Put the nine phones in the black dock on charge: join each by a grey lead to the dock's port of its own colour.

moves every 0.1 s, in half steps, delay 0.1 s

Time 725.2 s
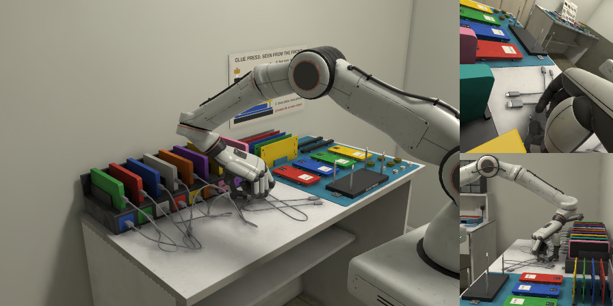C519 R516642542510599513599492485008t525546654i525589656m509562605r486557594l469556584e548537474

R502502498500500498500t499497501
hold
Rt499498500
R502502500
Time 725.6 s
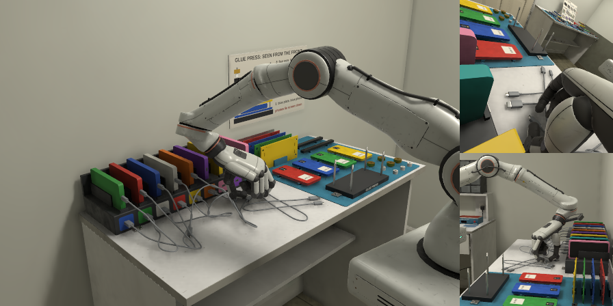C519 R516641542510599513599492485010t524544655i525589657m509562606r486557594l469556585e548537474

hold
hold
R502502498500500500500t500499500
R500500496502508506500t500503499i500497499m500500499r500500499l501500499
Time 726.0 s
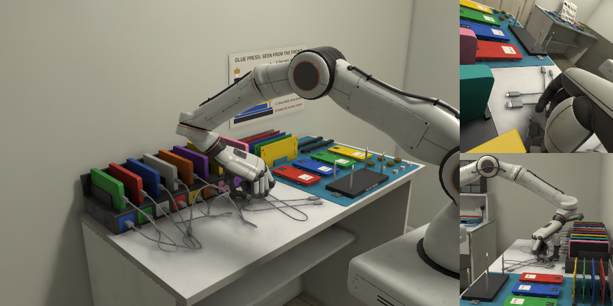C519 R516642542510599513599492485010t524544655i525589657m509562606r486557594l469556585e548537474

R501500492501516514500t501505498i501495498m500500496r500500496l501500496
R501500490503520518500t501507498i501493497m500499495
R501500492503520518500t500499501i500501501m500500502r500500502l500500502
R500502494501514512500m500500503r500500503l500500503
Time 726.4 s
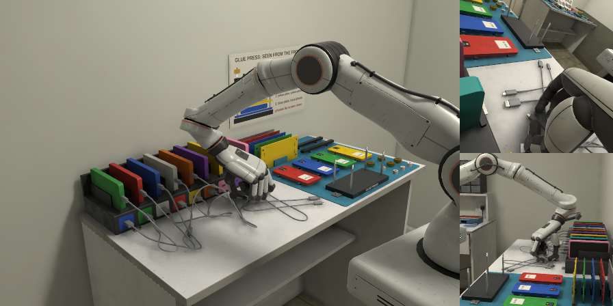C519 R515642541502599514597501475003t525548653i526584655m509561602r486557590l470556581e550533475

R500504498i499504502
R502504498m500501501
hold
hold
